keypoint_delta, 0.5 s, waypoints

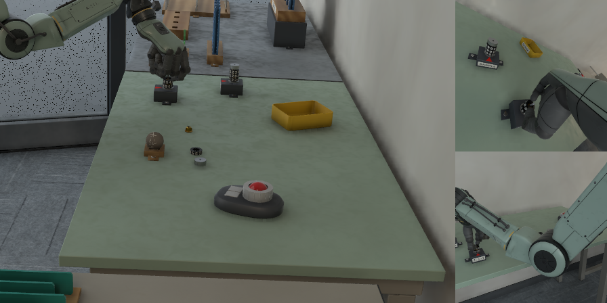R -123 612 1946, 0 100 0, 81 0 -58, 10, tips 22 35 129, 24 74 131, 8 53 80, -13 50 71. Camera 1416, 2 38 92, 100 -6 0

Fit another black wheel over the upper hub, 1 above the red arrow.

R500505500508500495492500506t501505498i501495498m500500499r500500499
